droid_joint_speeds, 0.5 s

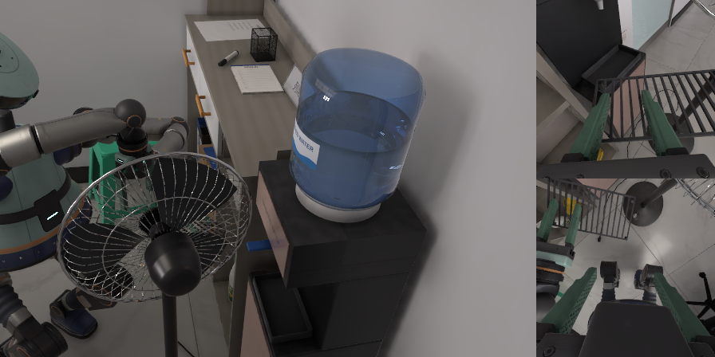R joints 139 -8 -112 56 -35 97 -122, 406 59 948, 0 0 -100, 0 -100 0, 80. L joints 56 61 -56 136 31 -77 -117, 493 209 777, 84 -8 -54, -10 -99 -1, 43. Torso joints 88. Camera 1104 -640 1768, -35 71 -61, 86 51 9

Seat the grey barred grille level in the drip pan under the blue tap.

[0.01, -0.01, -0.01, -0.01, 0.02, 0.01, -0.01, 0.00, 0.00, 0.00, 0.00, 0.00, 0.01, -0.01, 0.00, 0.58, -0.034]
